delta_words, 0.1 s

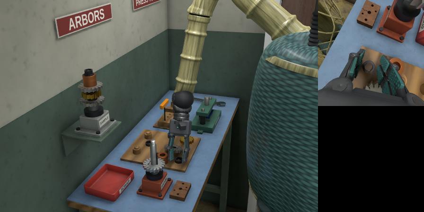R 49 733 1088, -12 89 -43, -96 0 27, 44. Camera 774, -1 42 91, 100 3 0

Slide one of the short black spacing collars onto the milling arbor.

R near 1 close 15
